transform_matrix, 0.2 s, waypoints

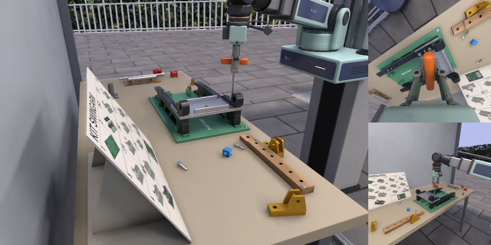R 562 182 1012, 2 -1 -100, 47 88 0, 16. Base. Camera 1010 989 1237, -28 -86 -43, -95 32 -3
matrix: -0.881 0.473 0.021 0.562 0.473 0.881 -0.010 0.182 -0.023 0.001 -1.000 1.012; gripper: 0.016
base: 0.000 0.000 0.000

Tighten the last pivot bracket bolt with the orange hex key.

matrix: -0.554 0.833 0.013 0.563 0.832 0.554 -0.019 0.184 -0.023 0.001 -1.000 1.011; gripper: 0.000
